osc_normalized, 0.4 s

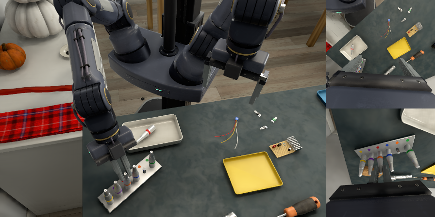R 598 190 939, 23 44 -87, -89 46 0, 12. L 351 358 1126, 0 0 -100, 0 100 0, 110. Camera 803 413 1573, -56 -29 -78, -47 88 1

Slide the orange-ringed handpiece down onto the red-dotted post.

[0.000, 0.003, -0.003, 0.000, 0.000, 0.000, 0.51, 0.000, 0.000, 0.000, 0.000, 0.000, 0.000, -1.00]
